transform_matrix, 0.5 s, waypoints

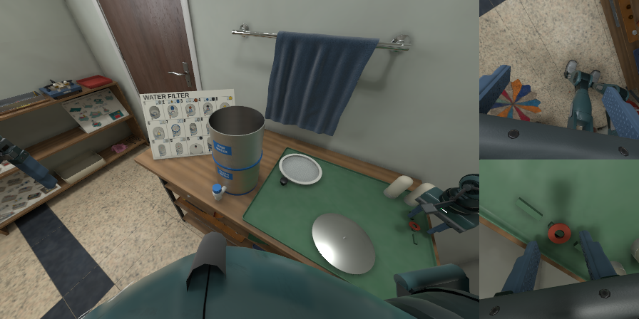R 256 -632 48, 3 -11 -99, 97 25 0, 48. L 350 398 304, 1 0 -100, 18 -98 0, 110. Base. Head -8 45. Camera 110 -11 563, 70 -10 -70, -14 -99 0
right matrix: -0.246 0.969 0.029 0.256 0.963 0.248 -0.107 -0.632 -0.111 0.002 -0.994 0.048; gripper: 0.048
left matrix: 0.984 0.178 0.007 0.350 0.178 -0.984 0.004 0.398 0.008 -0.003 -1.000 0.304; gripper: 0.110
base: 0.000 0.000 0.000
head: -0.140 0.779

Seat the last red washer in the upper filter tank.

right matrix: -0.246 0.969 0.029 0.257 0.963 0.248 -0.107 -0.632 -0.111 0.001 -0.994 0.023; gripper: 0.008
left matrix: 0.984 0.178 0.007 0.351 0.178 -0.984 0.004 0.398 0.008 -0.003 -1.000 0.304
head: -0.139 0.780
